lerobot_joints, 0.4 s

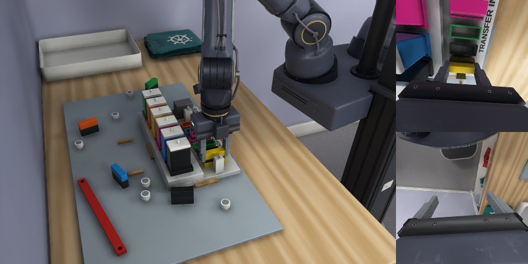R joints -57 19 -6 91 -10 86 53, 307 26 381, 0 0 -100, 0 100 0, 110. L joints 70 30 -51 108 49 42 23, -57 564 56, 0 0 -100, -16 -99 0, 51. Torso joints 562. Base. Camera -651 952 644, 70 -40 -59, -50 -87 0
{"right_j1.pos": -57.1, "right_j2.pos": 19.0, "right_j3.pos": -6.2, "right_j4.pos": 90.6, "right_j5.pos": -10.5, "right_j6.pos": 86.4, "right_j7.pos": 53.1, "right_grip.pos": 100, "left_j1.pos": 69.7, "left_j2.pos": 30.3, "left_j3.pos": -50.8, "left_j4.pos": 108.4, "left_j5.pos": 49.4, "left_j6.pos": 42.0, "left_j7.pos": 23.0, "left_grip.pos": 46, "t1.pos": 561.6, "forward.pos": 0.0, "left.pos": 0.0, "turn_left.pos": 0.0}

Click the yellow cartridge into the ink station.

{"right_j1.pos": -57.1, "right_j2.pos": 18.9, "right_j3.pos": -6.2, "right_j4.pos": 90.6, "right_j5.pos": -10.5, "right_j6.pos": 86.4, "right_j7.pos": 53.1, "right_grip.pos": 100, "left_j1.pos": 69.9, "left_j2.pos": 30.6, "left_j3.pos": -50.5, "left_j4.pos": 108.4, "left_j5.pos": 49.6, "left_j6.pos": 41.8, "left_j7.pos": 22.8, "left_grip.pos": 59, "t1.pos": 561.9, "forward.pos": 0.1, "left.pos": 0.0, "turn_left.pos": 0.0}
